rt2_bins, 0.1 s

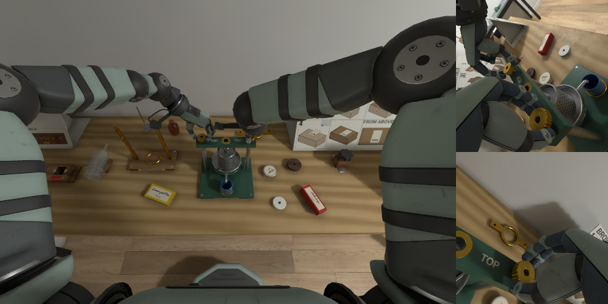R 535 -71 218, 0 -1 -100, 96 -29 0, 27, tips 13 19 104, 20 58 105, 5 58 105, -8 35 48. L 532 88 218, 0 0 -100, 5 100 0, 27, tips 14 -19 104, 20 -58 106, 5 -59 106, -8 -35 48. Base. Head 0 54. Camera 128 2 694, 59 0 -81, 0 -100 0

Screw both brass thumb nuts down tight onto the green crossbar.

0 128 128 128 128 128 170 140 128 124 127 128 131 128 128 132 128 128 128 130 128 128 127 129 129 170 139 128 131 128 128 123 128 128 125 129 127 128 130 128 128 128 128 128
